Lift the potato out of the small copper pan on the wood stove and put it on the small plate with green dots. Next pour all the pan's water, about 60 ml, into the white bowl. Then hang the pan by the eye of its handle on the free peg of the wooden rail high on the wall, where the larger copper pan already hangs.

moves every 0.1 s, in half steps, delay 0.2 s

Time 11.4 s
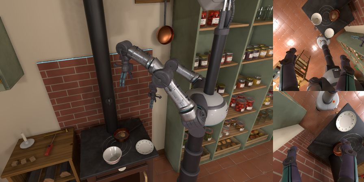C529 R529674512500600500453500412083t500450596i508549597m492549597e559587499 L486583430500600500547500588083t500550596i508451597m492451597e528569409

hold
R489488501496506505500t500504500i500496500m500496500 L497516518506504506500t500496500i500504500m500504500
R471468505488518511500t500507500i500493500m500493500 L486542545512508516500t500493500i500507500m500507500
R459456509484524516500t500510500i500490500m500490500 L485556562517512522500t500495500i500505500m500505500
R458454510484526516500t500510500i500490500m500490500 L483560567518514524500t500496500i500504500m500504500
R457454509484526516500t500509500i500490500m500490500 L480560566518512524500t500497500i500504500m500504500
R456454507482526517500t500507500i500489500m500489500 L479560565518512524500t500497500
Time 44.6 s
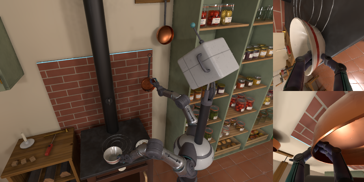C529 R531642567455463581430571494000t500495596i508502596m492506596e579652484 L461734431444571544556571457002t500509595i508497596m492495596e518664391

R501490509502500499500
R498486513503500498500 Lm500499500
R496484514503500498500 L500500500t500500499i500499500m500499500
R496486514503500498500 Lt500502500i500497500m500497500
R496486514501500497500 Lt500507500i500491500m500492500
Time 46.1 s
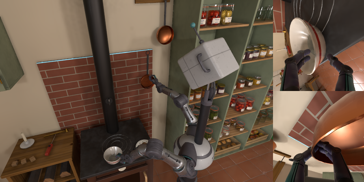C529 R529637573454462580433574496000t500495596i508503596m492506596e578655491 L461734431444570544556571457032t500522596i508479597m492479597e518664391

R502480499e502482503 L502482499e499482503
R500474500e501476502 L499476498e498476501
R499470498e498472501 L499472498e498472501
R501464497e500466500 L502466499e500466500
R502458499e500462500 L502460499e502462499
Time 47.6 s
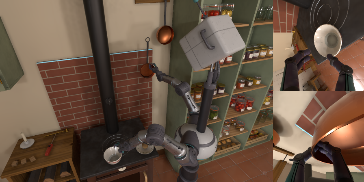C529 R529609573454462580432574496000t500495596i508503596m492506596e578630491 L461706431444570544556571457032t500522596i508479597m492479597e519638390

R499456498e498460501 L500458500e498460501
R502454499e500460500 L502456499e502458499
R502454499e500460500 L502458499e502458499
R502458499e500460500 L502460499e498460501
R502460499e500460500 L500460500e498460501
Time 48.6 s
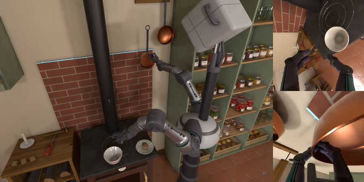C529 R529587573454462580432574496000t500495596i508503596m492506596e578607491 L461683431444570544556571457032t500522596i508479597m492479597e519616390

R502456499e500458500 L502458499e500458500
R502454499e500458500 L502456499e502458499
R502456499e500460500 L501458497e500458500
R502460499e500460500 L501460497e500460500
R501456497e500460500 L502458499e500460500
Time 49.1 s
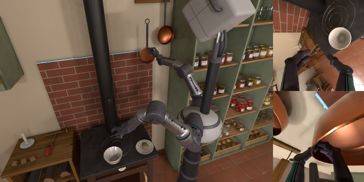C529 R529575573454462580432574496000t500495596i508503596m492506596e578596491 L461672431444570544556571457032t500522596i508479597m492479597e519604390

R501456497e500460500 L500460500e500460500
R502458499e498460501 L500460500e498460501
R502456499e498460501 L502458499e500458500
R502456499e500460500 L502458499e500458500
R502458499e500460500 L502460499e500460500
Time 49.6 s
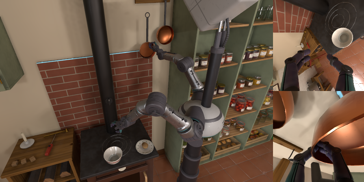C529 R529564573454462580432574496000t500495596i508503596m492506596e578584491 L461661431444570544556571457032t500522596i508479597m492479597e519593390

R502456499e498460501 L501458497e500460500
R502456499e498460501 L501458497e500458500
R501456497e500460500 L500458500e500460500
R501458497e500460500 L500460500e498462501
R502456499e498460501 L502458499e500460500
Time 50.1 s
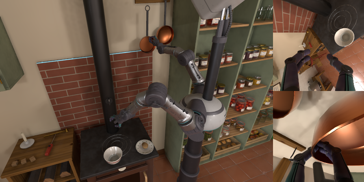C529 R529553573454462580433574496000t500495596i508503596m492506596e578573491 L461649431444570544556571457032t500522596i508479597m492479597e519582390

R502456499e498460501 L502458499e500458500
R502458499e501460502 L502460499e498460501
R502462499e501460502 L501464497e498462504
R502468499e498460501 L501470497e497464506
R499474498e497468499 L502476499e496472505
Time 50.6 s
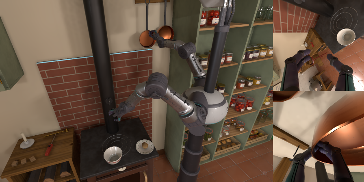C529 R529542573454462580432574496000t500495596i508503596m492506596e578562491 L461638431444570544556571457032t500522596i508479597m492479597e519570390

R499480498e500480500 L500482500e498482501
R502486499e500490500 L500488500e500490500
Re500496500
hold
L501498497
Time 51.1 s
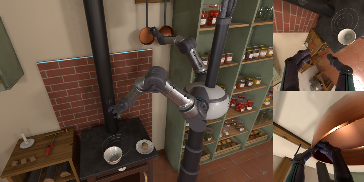C529 R529537573454462580433574496000t500495596i508503596m492506596e578555491 L461634431444571544556571457032t500522596i508479597m492479597e518564391

hold
hold
R501494497 L502496499
R501486497e500492500 L502488499e500490500
R502476499e500480500 L502478499e500478500
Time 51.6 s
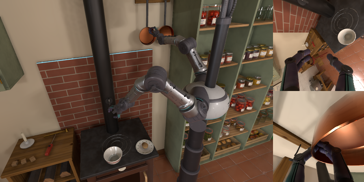C529 R529537573454462580433574496000t500495596i508503596m492506596e578554491 L461634431444571544556571457032t500522596i508479597m492479597e518564391

R502472499e498474501 L502474499e498474501
R502480499e500482500 L502484499e498482501
Rt500524481i500489494m500476483e500494500
hold
hold
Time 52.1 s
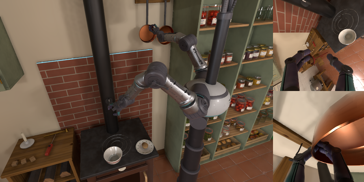C529 R529533573454462580432574496000t500495596i508503596m492506596e578550491 L461629431444570544556571457032t500522596i508479597m492479597e518559391

hold
R498498508
R494498517
R493500520
R494498517
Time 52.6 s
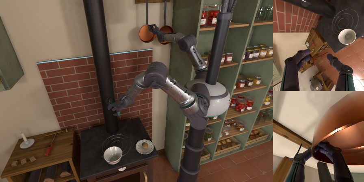C529 R529533574454462580432574496000t500495595i508503596m492506596e578551492 L461629431444570544556571457032t500522596i508479597m492479597e518559391

R496498516 L501498497
R496498516503500501500
R496502516
R497506515
R496506514
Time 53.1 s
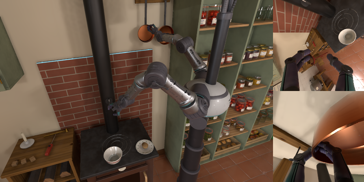C529 R527533580454462580433574496000t500496595i508503596m492506596e576554497 L461629431444570544556571457032t500522596i508479597m492479597e518559391

R496508514
R497506518500500500500
R495506524500502500500
R501512525500504500500
R506518522500504500500
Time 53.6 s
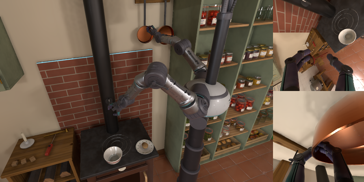C529 R525536585454462580433574496000t500496595i508503596m492506596e574559502 L461629431444570544556571457032t500522596i508479597m492479597e518559391

R507512512500504500500
hold
hold
R501500502
hold
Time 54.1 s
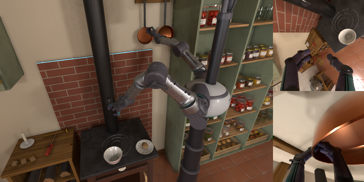C529 R526539588456462581433575499000t500495595i508503596m492506596e573563506 L461629431444570544556571457032t500522596i508479597m492479597e518559391

hold
R502498499
hold
hold
hold
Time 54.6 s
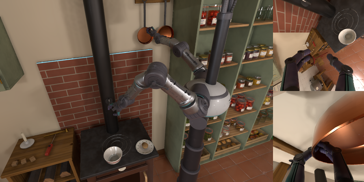C529 R526539589456463582433575498000t500495595i508503596m492506596e573563506 L461629431444570544556571457032t500522596i508479597m492479597e518559391

Rt500521485i500491496m500478486
Rt500509495i500496498m500490495
Rt500499500i500501500m500500501
R502500499500500500500m500501500
Ri500501500
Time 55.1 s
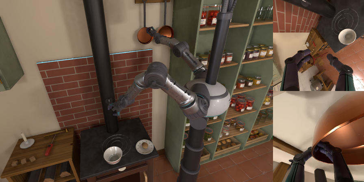C529 R526539589456462582433575498000t500495596i508503596m492507596e573563506 L461629431444570544556571457032t500522596i508479597m492479597e518559391

Rt500500499i500501500m500501499
Rt500498500i500502500m500502500
Rt500493500i500507500m500507500
Rt500489500i500511501m500510501
Rt500489500i500512501m500510501
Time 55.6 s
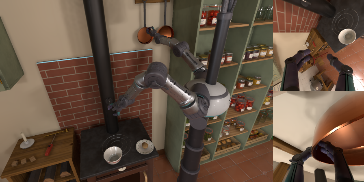C529 R526539589456462582433575498004t500492596i508506596m492509596e573563506 L461629431444570544556571457032t500522596i508479597m492479597e518559391

Rt500493500i500509500
Ri500505500m500502500
Ri500503500
R504500484
R506502462
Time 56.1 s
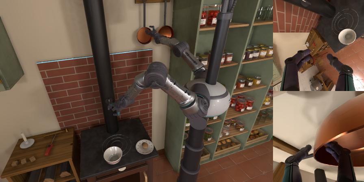C529 R526539589456463582433575498027t500480596i508518596m492519597e573563506 L461629431444570544556571457032t500522596i508479597m492479597e518559391

R510504437
R514506420
R515508413
R516512415
R511508443
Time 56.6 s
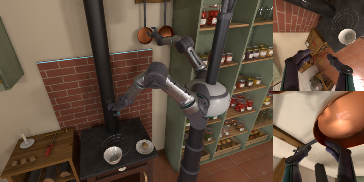C529 R528540574456462581433575498028t500480596i508519597m492519597e574553493 L461629431444570544556571457032t500522596i508479597m492479597e518559391

R504502479
hold
hold
hold
R502500499
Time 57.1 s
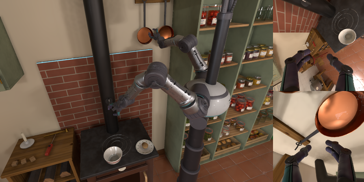C529 R530541564456462582433575498028t500480596i508519597m492519597e575549480 L461629431444570544556571457032t500522596i508479597m492479597e518559391

hold
hold
hold
hold
hold
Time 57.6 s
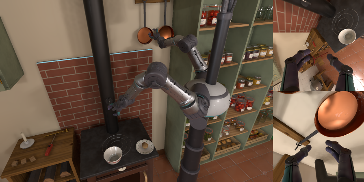C529 R530542564456463582433575498028t500480596i508519597m492519597e575549481 L461629431444570544556571457032t500522596i508479597m492479597e518559391

hold
hold
hold
hold
hold
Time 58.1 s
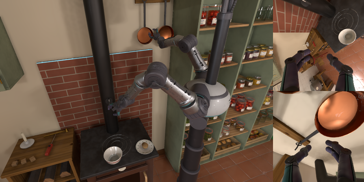C529 R530542564456463582433575498028t500480596i508519597m492519597e575549481 L461629431444570544556571457032t500522596i508479597m492479597e518559391

hold
hold
hold
hold
hold
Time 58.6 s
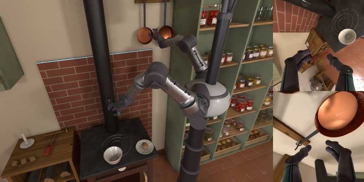C529 R530542564456463582433575498028t500480596i508519597m492519597e575549481 L461629431444570544556571457032t500522596i508479597m492479597e518559391

done
